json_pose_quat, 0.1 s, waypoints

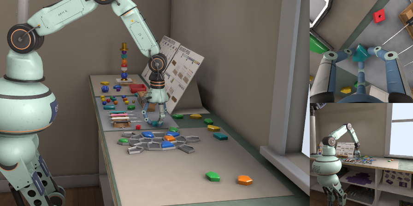R 513 -103 819, 0 1 -100, -28 96 1, 34, tips 0 -25 146, 22 13 146, -21 12 146. Base. Camera 277 -1790 1362, 13 96 -26, 99 -13 2
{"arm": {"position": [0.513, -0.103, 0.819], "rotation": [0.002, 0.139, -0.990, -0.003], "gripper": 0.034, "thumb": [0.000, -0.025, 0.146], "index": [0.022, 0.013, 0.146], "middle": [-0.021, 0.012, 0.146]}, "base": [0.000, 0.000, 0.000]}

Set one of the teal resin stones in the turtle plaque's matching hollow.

{"arm": {"position": [0.513, -0.103, 0.826], "rotation": [0.002, 0.141, -0.990, -0.004], "gripper": 0.019, "thumb": [0.000, -0.019, 0.144], "index": [0.014, 0.009, 0.143], "middle": [-0.014, 0.008, 0.143]}}
